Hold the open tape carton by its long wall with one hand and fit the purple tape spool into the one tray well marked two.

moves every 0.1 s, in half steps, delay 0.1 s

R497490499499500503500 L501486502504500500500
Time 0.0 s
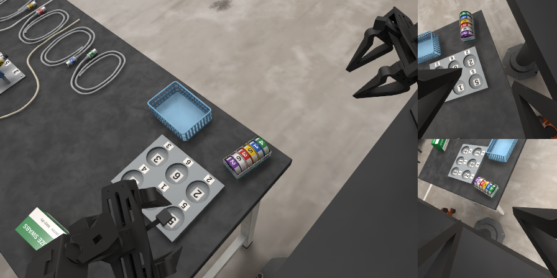C560 R557614343444582491508517598066 L479625285534586538526530408066

R491504505506500506500 L504492514503498498500
R482524513517498513500 L507502531501496495500
R469552526532494523500 L510514557500492488500
R452578537546486531500 L516524581500488484500
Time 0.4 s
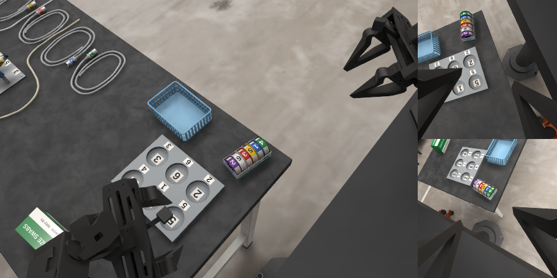C560 R556615344441580494508513599066 L479626286535586538527529408066

R446592541549478536500 L517528595499486479500
R445598540545472534500 L517528599498484478500
R448598533537466527500 L518526597498484478500
R455592522525464518500 L517524588498484478500
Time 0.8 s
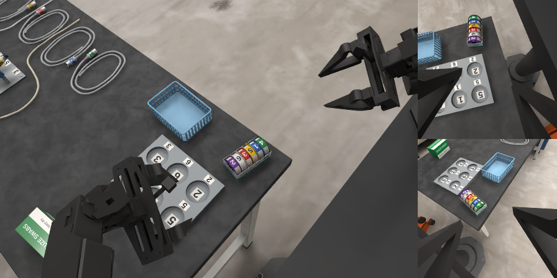C560 R548629350427568506498489599066 L482632299541583538536523410066

R464572514513470511500 L519520579499486479500
R477546509506482506500 L517516571499486479500
L515508556501490486500
R496508505
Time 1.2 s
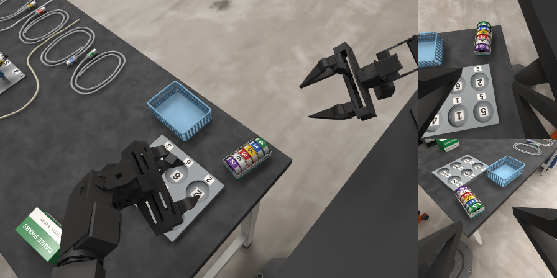C560 R542639352423563501485480597066 L484638310547579539545516412066

hold
hold
R489526504495496503500 L506484515505498497500
R476552510491490505500 L513486518504496495500
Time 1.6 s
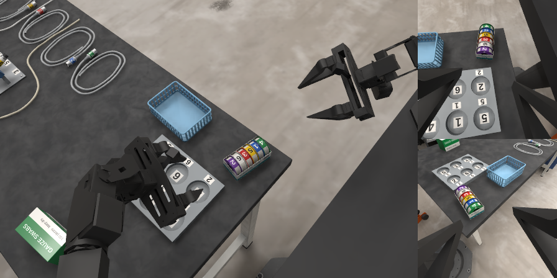C560 R542640353422563500484480597066 L485639312548579539547515413066

R462572511490478506500 L522490526504492491500
R455576506489468504500 L532494535504490486500
R457568498488460503500 L538496540503488485500
R456554493484456500500 L541498546501488483500
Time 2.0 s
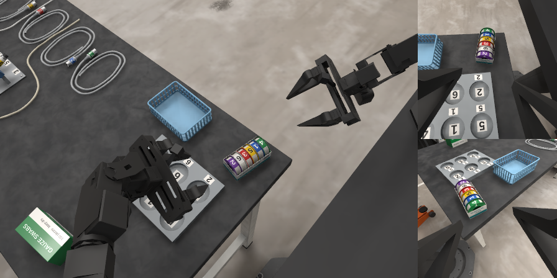C560 R537650354422561489474485595066 L488640315550577540551512415066

R462544487483454499500 L542498547501488483500
R468536484482454497500 L542496547501490483500
R469534483486462496500 L536494541504490486500
R469530483491472496500 L528492535505492488500
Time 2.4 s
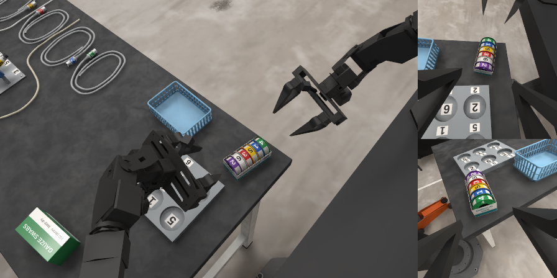C560 R532658351428560465452494588066 L494642321554573542556506418066

R474520487 L517488525
hold
R486498496499496503500
hold
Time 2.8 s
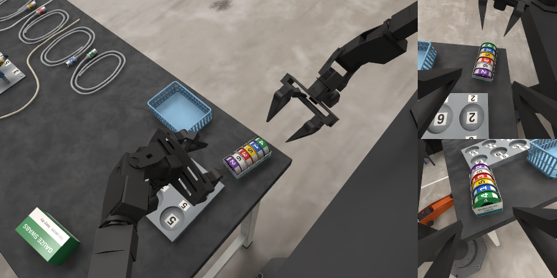C560 R530662350433561458445498583066 L496643323556571543559503419066

R489492497 L504482511503500498493
R479498492498498504500 L516488519
R464508486 L527496526504500500493
R450522478 L541512534504500500500
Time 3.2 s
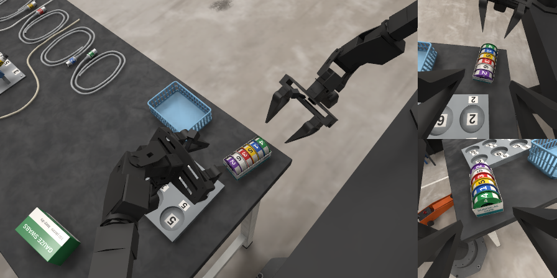C560 R529663349434561457444498583066 L497644324556571544559503419052

R442532472 L548528541504500500493
R437538468499498503500 L548544541
R438538467 L542552536
R451528473 L529548525
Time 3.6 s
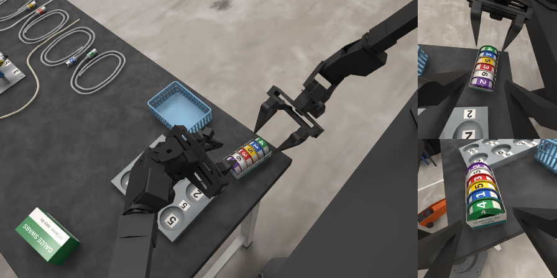C560 R522669345434560456443499582066 L503651329556571543559503419045

R467516483 L516536516504498500500
R479504492 L507516512
hold
hold
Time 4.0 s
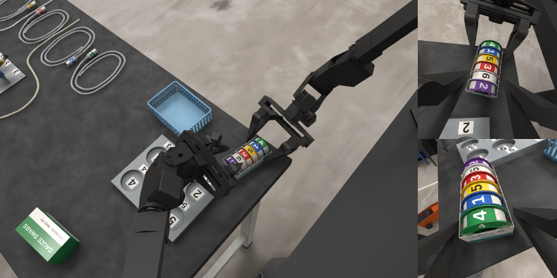C560 R518672342434561455443499582066 L505658330556571544559503419045

R488492500502500503482
hold
hold
hold
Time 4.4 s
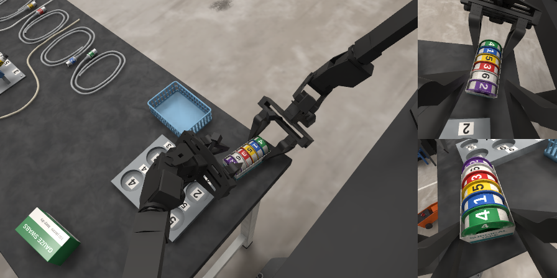C560 R518673342434561456443499582052 L505658331556571544559503419045

R490492499500500504494
hold
hold
hold
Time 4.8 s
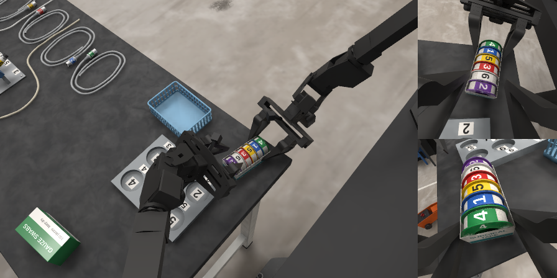C560 R517673342434560456444499583052 L505658331556571544559503419045

L499498503503500501500
L499508503502500503500
R493492500 L497520502
L498528501
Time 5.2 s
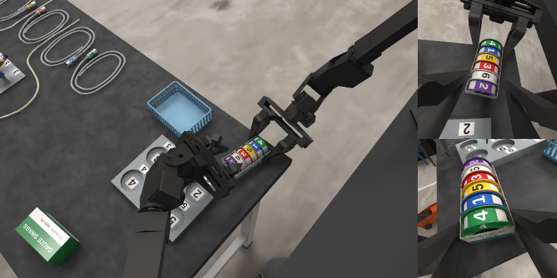C560 R517673342434560456444499583052 L505659331555571544559504419045

L498532501501500502500
L499530503
L499524503
L499516503
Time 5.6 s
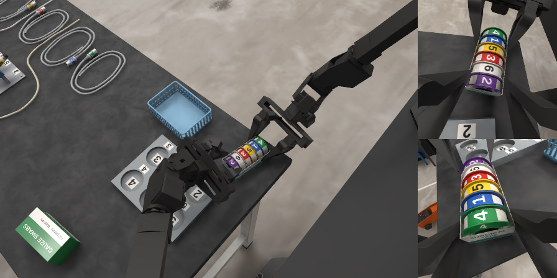C560 R517673342434560456444499583052 L505665331554572543559504419045

L499506503
hold
hold
hold
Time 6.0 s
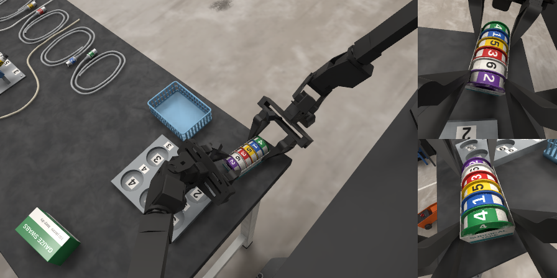C560 R517673342434560456444499583052 L505667331554572544559504419045

L499498503
L498500504502500499493
hold
hold
hold
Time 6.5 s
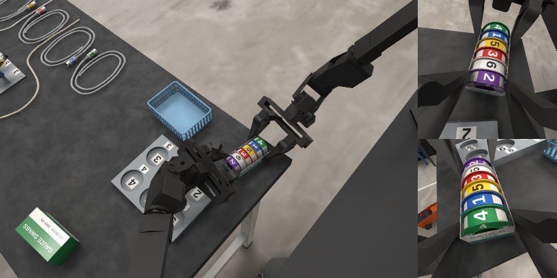C560 R517673342434560456444499583052 L505667331555571544559504419045

L497496502
L497478506503500501500
L496456509507500500500
L495428512510500501500
L496402514513500502500
L497386515
L501378518
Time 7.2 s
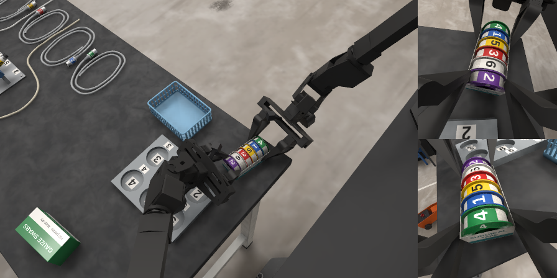C560 R517673342434560456443498582052 L505667330554572543559503419045

L501390518
hold
L502424515
hold
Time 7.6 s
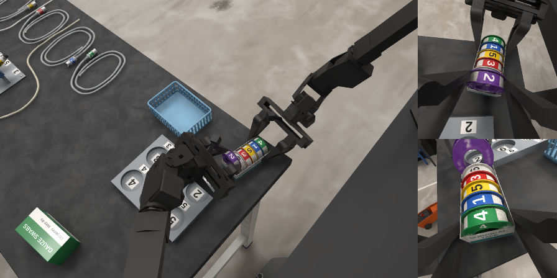C560 R517673342434560456443498582052 L504660331554572544559504420045

L502428515
L503410512
L503390510514502501500
L501378506523510512500
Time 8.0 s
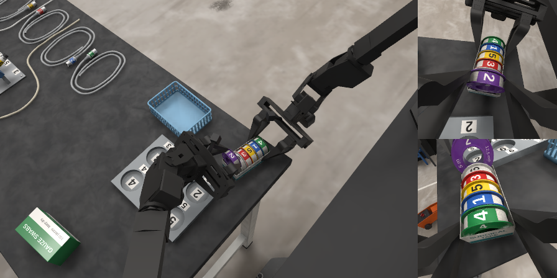C560 R517673342434560456443498582052 L504659331554572543559504420045

L498378501531518526500
L495392499538528540500
L490408494542536552500
L485426490541540557500
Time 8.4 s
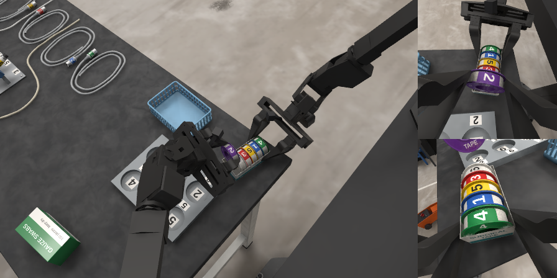C560 R517673342434560456443498582052 L504651330550574545552516416045

L480432486540542560500
L477436485537542559500
L476438484536542560500
L475440482534544561500
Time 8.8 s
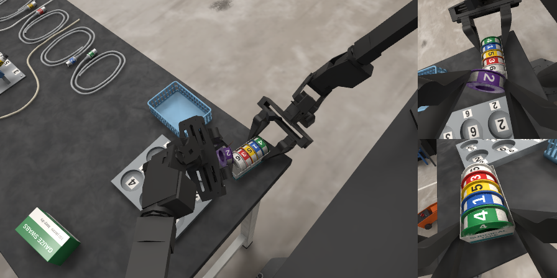C560 R517673342434560456443498582052 L501648328536580547523541412045

L474444480531546561500
L473448481527546561500
L473452481524546560500
L474458480521548562500
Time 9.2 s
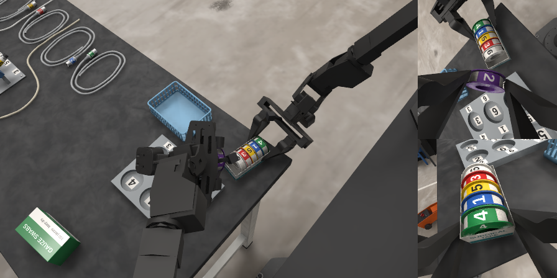C560 R517673342434560456443498582052 L497648324521584549486553416045

L474464480518548562500
L477474481513550562500
L477486481511550561500
L480498482505550560500
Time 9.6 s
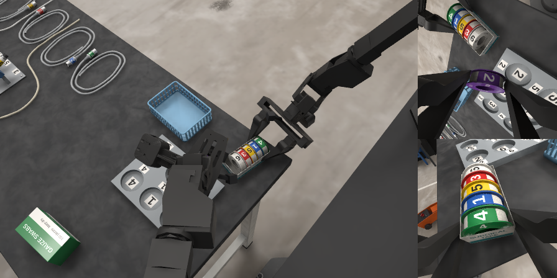C560 R517673342434560456443498582052 L492649321506587549448545427045

L481508483501550560500
L486516488496550560500
L488526491494548557500
L490538492493536544500
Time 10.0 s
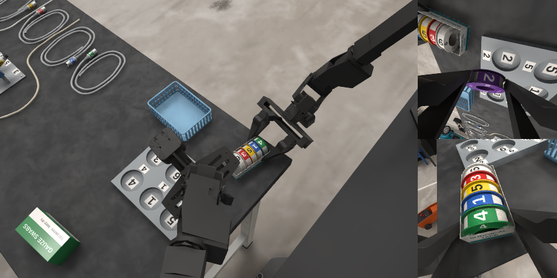C560 R517673342434560456443498582052 L489654317491587548420522444045

L493544492493524527500
L496532498
L500514500501506506500
hold
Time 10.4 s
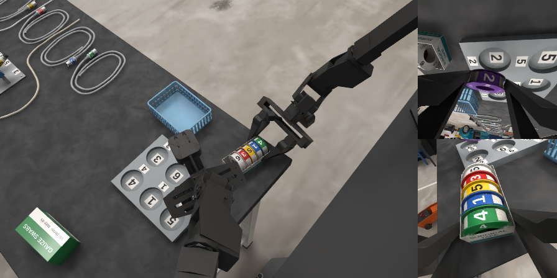C560 R517673342434560456443498582052 L487660316482587546410504457045

hold
L497500502503500501500
L493508504
L490518503500498500500
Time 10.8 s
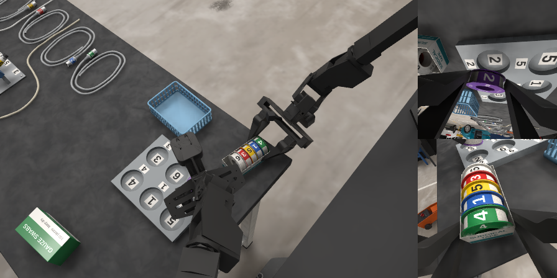C560 R517673342434560456443498582052 L487662316481586547409503458045

L490524503
L491528505501498502500
L493530509
L495526508
